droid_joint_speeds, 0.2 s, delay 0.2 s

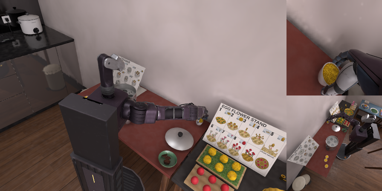R joints 75 54 -116 49 94 -19 22, 573 -482 40, 1 0 -100, 95 -31 1, 63, tips 13 1 105, 20 77 105, 5 77 105, -8 34 56, -18 33 50. Torso joints 649. Base. Camera -544 -417 1044, 74 28 -61, 39 -92 4

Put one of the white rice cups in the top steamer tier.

[0.00, 0.00, 0.00, 0.00, 0.00, 0.00, 0.00, 0.36, 0.000, 0.006, 0.000, 0.000, -0.014, 0.000, 0.000, -0.011, 0.000, 0.000, 0.000, 0.000, 0.000, 0.000, 0.000, 0.000, 0.000, 0.000, 0.00]
